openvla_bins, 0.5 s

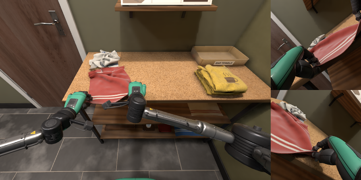R -8 23 564, 2 31 95, 1 -95 31, 0, tips 19 53 123, 27 61 127, 4 44 123, -13 46 122, -27 49 109. L -230 57 557, 4 16 99, -6 99 -15, 3, tips 15 -39 125, 21 -56 126, 4 -58 126, -12 -55 122, -28 -52 110. Base. Head 0 38. Camera 1257, 0 -68 -74

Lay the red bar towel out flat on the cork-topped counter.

128 128 128 128 128 128 0 128 128 128 128 128 128 128 128 128 128 128 128 128 128 128 128 128 127 126 128 128 0 128 119 126 127 135 126 128 133 127 128 132 128 128 129 128 128 128 128 128 128
